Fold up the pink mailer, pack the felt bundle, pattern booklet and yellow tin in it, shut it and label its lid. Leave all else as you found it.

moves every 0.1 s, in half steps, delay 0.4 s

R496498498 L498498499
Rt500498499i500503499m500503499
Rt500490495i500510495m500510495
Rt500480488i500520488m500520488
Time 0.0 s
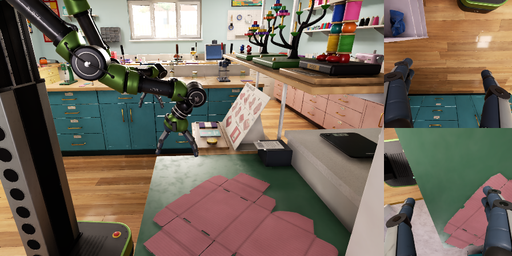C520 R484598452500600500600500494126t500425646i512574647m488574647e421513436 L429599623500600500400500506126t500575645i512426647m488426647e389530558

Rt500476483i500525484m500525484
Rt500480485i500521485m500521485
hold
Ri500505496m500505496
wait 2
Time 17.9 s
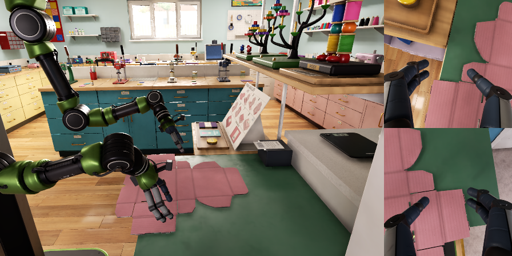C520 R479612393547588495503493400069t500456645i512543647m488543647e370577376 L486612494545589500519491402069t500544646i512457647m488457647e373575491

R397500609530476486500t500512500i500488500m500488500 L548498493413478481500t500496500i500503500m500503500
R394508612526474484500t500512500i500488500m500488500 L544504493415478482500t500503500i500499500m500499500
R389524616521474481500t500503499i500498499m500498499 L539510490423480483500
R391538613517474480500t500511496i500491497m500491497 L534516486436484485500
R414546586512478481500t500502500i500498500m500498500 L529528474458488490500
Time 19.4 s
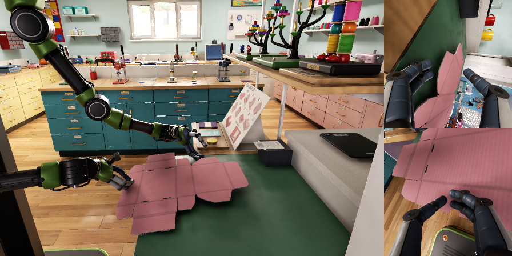C520 R438623439559569543540522411005t500489644i512511645m488511645e334575366 L509614484570540440525409468058t500539645i512463646m488465646e393567500

R500448500501498498500m500505503 Lm500494501
R504444506502490483500
R512460513502482465500m500501500
R531478527503474450500m500498499 Lm500494500
R552490542505468442500
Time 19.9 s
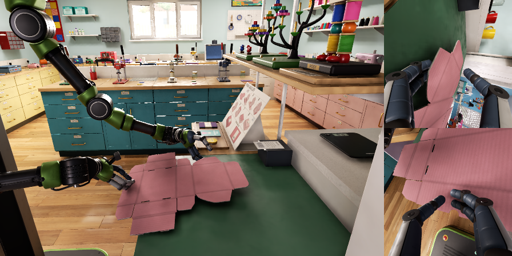C520 R438621439559569543540522411011t500486645i512513646m488514647e334575366 L514614476569541441525409467058t500539645i512462646m488464646e397565497

R573496555504466439500
R587502562505464437500 Lm500494500
R600512569503466441500 L497502496m500493500
R605522567501468445500
R589534554500476455500
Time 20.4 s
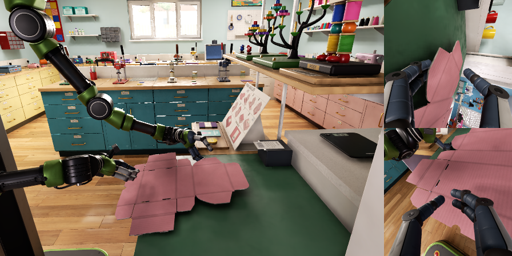C520 R443614444567551553556511418012t500485646i512514646m488514647e335575367 L514614475569541441525409467059t500539645i512462646m488463647e398565497

R562542536500482469500
R531546518500490482500 Lm500493500
R512544508 L496502494
R501532503 L498500477496502498500
L502500461496504500500
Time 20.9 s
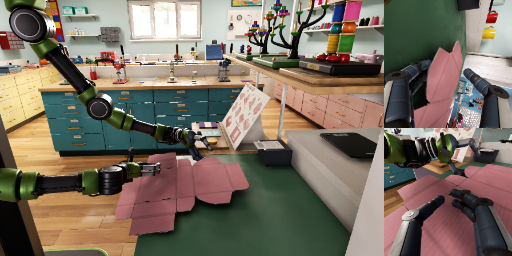C520 R462618457569525568572488432012t500485646i512514646m488514647e357578376 L514614475569541441526409467059t500539645i512462646m488463647e398565497

L505500446495504502500
R498520499498500504500 L507500443495504502500
L506500454
Lm500498499
Lm500499499
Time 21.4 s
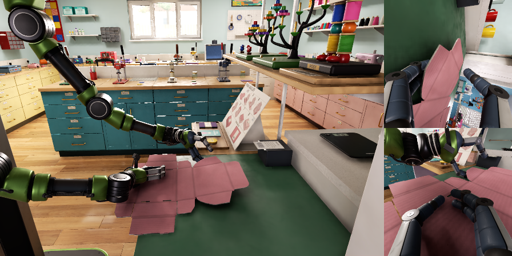C520 R465622459568519571573483434012t500485646i512514646m488514646e365577379 L514613472569540440525409468061t500539645i512462646m488460647e398565496

Rm500500501 Lm500501500
hold
Lm500502501
L500494496496502500500t500505500i500495500m500497501
L505462496487512504500t500514500i500487500m500487500
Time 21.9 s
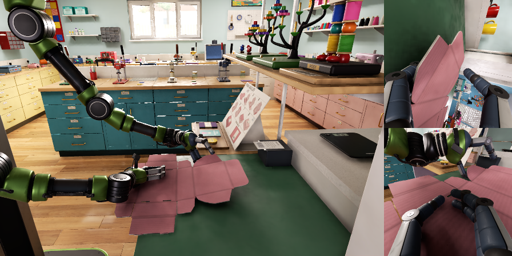C520 R465622459568518571573482434011t500485646i512514646m488514646e365577379 L515613466568540438525408469062t500539645i512462646m488458646e399564494

L508424497476522508500t500521500i500479500m500476499
Rm500500502 L505396503467532512500t500526500i500476500m500467497
L498386508461534516500t500522500i500476500m500469495
L485390512462538517500t500514501m500479496
L475396510465540516500t500509500i500490500m500490498
Rm500501501 L464404495481544515500m500501502
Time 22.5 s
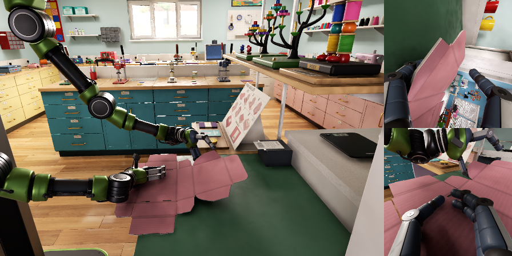C520 R465622458568518571573482434012t500485646i512514646m488514646e365577379 L516607465562536431525407474093t500554646i512447647m488440646e401563495

L458414481496548516500i500499500m500508505
L447426464516548517500m500513508
L439436453532544516500m500516509
L429452446540536514500m500519510
L420468446544528511500m500520510
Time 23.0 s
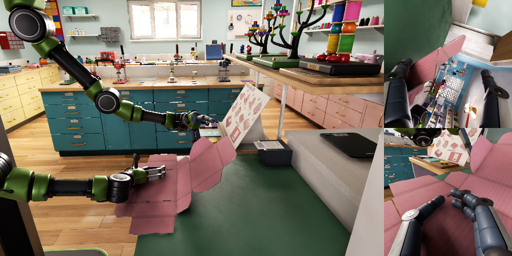C520 R465622458568518571573482434012t500485646i512514646m488514647e365577379 L511587466538524411530405487126t500575646i512426647m488407637e407559499

L412484448541522507500m500518508
L407494453538518504500m500514505
L405502461531514500500m500509503
L404510469524512497500m500505501
L404518473519510494500m500501500
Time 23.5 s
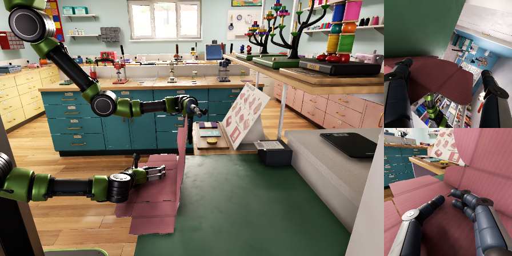C520 R465622458568518571573482434012t500485646i512514646m488514646e365577379 L498577457511547412531415458126t500575646i512426647m488423646e403562497

L404526476516510490500m500499499
Rm500500501 L406536477516510490500m500496498
L414542479513510491500m500495498
L437534486510506494500m500494498
L471518494504502497500m500494498
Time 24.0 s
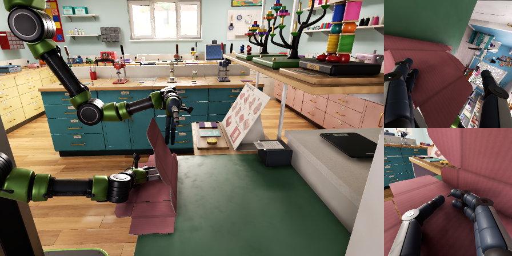C520 R465622458568518571573482434012t500485646i512514646m488514646e365577379 L479578450505563423525424440126t500575646i512426647m488434650e390569492

L529486508495498504500m500494498
L582462519486492511500m500495498
Rm500499501 L623452527478488513500m500495498
L643460532472486515500m500496498
L647476537461482510500
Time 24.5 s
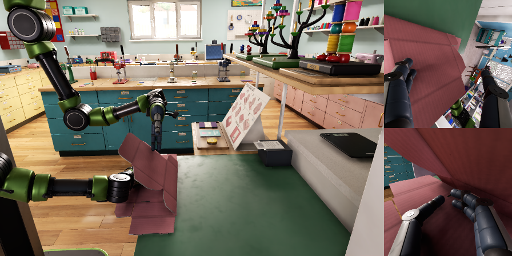C520 R465622458568518571573482434012t500485646i512514646m488515647e365577379 L466584447505569427518428433126t500575646i512426647m488429648e377574489

L645494545452476502500
L635518553442466495500
L617534562442458491500
L577534591455464491500m500501501
L539522621m500502501
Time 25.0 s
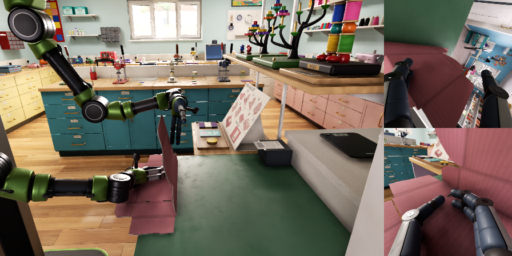C520 R465622458568518571573482434011t500485646i512514646m488514647e365577379 L490577452506555417529419448126t500575646i512426647m488424646e395567493

L510510640
L497502638m500502501
L494502605
L494502569
hold
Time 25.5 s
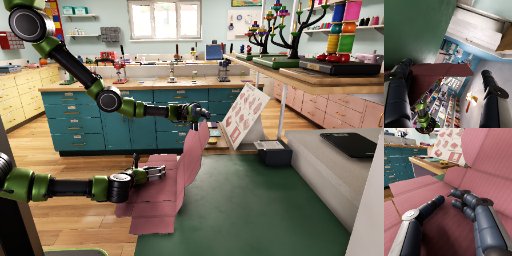C520 R465622458568518571573482434011t500485646i512514646m488514647e365577379 L508580468525527407532407482126t500575646i512426647m488424646e408558500

L500500513
hold
hold
L500500500
hold
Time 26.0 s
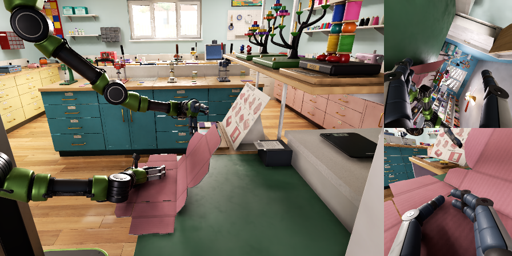C520 R465622458568518571573482434012t500485646i512514646m488514647e365577379 L507581485526527407532407482126t500575646i512426647m488426647e412552510

hold
R500496500499502506500 L463506515521506490500t500496500i500504500m500504500
R503474499500506509500 L426514532543512482500t500490500i500509500m500509500
R508466497500512522500 L391526546561518473500t500493502i500505502m500505502
R513462493501516534500 L377534547569520470500t500499499i500501499m500501499
R514470482501518550500m500500499 L372540545569520470500t500497499i500503499m500503499
R515478471502518562500 L375542539571520471500t500499499i500502499m500502499
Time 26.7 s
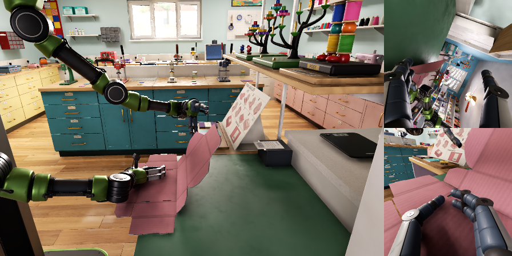C520 R465622458568519571573482434011t500485646i512514646m488514647e365577379 L506581486526528408531407481126t500574646i512427647m488427647e411552510

R517484462501520568500 L377544534571520471500t500497499i500504499m500504499
R520488456502520571500 L382542530571520471500t500493501i500505501m500505501
R520490452502522571500 L382542521569514470500t500483502i500513502m500513502
R519492449502522571500 L377542507566506471500t500496501i500503501m500503501
R519492449502522571500 L369544476563494469500t500504499i500498499m500498499
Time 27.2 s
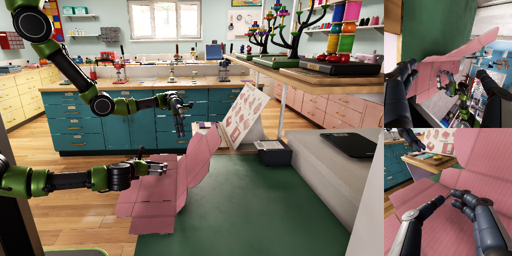C520 R468617457568535564569499427011t500485646i512514646m488513647e363578378 L484588495525561425510421440114t500566646i512435647m488435647e392566507

R517494453502520571500 L362544441558484469500
R516496459502520571500 L359544406555478467500
R516500468501520568500 L361546385553476466500
R514512478501516555500 L370550385549476465500
R508526488501512538500 L382556393545476465500
